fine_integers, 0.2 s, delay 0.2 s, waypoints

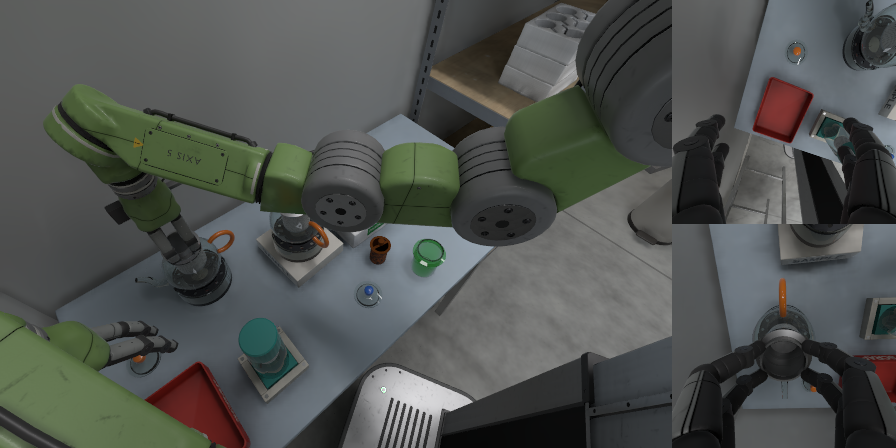R 620 -71 170, 0 0 -100, -89 46 0, 39, tips 19 -28 146, 18 27 146, -18 27 146, -18 -28 147. L 504 161 236, 0 0 -100, -13 -99 0, 126, tips 18 74 147, 18 -74 147, -18 -74 147, -18 74 147. Base. Camera 234 121 675, 21 -54 -81, -93 -38 1
61989,-7084,17035,16345,-26816,16,3907,1875,-2762,14593,1842,2745,14619,-1842,2730,14614,-1842,-2772,14654,50411,16078,23552,31331,-2113,24,12610,1844,7400,14658,1842,-7409,14653,-1842,-7409,14653,-1842,7407,14654,0,0,0

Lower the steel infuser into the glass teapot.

61964,-7120,15554,16471,-26774,48,2515,1849,-2338,14540,1942,2050,14496,-1742,2138,14435,-1742,-2262,14580,50365,16009,23576,31375,-1943,45,12610,1844,7402,14656,1842,-7409,14652,-1842,-7409,14652,-1842,7410,14652,45,31,4
